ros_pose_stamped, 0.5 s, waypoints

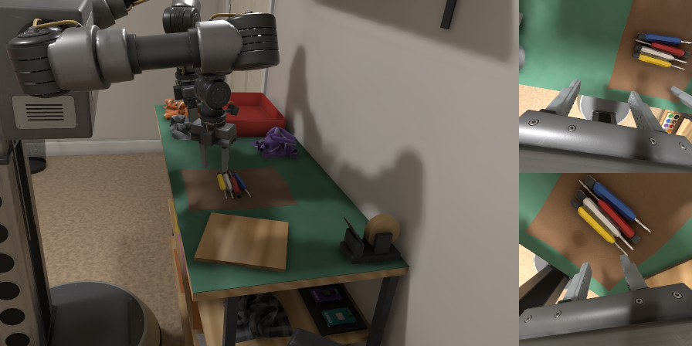R 429 -71 90, 8 4 -100, 80 -59 4, 47. L 395 105 148, 13 0 -99, -2 -100 0, 78. Base. Camera 212 -1134 608, 28 85 -44, 96 -27 8
right_pose: {position: {x: 0.4288, y: -0.0714, z: 0.0904}, orientation: {x: -0.891, y: -0.451, z: -0.045, w: 0.002}}
right_gripper: {position: 0.0474}
left_pose: {position: {x: 0.3953, y: 0.1045, z: 0.1478}, orientation: {x: 0.998, y: -0.012, z: 0.066, w: 0.002}}
left_gripper: {position: 0.0779}
base: {forward: 0.0000, left: 0.0000, turn_left: 0.000}

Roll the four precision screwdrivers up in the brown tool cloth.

right_pose: {position: {x: 0.4013, y: -0.1011, z: 0.0817}, orientation: {x: -0.969, y: -0.236, z: -0.074, w: 0.000}}
right_gripper: {position: 0.0444}
left_pose: {position: {x: 0.3858, y: 0.0859, z: 0.1119}, orientation: {x: 0.996, y: -0.012, z: 0.087, w: 0.002}}
left_gripper: {position: 0.0589}
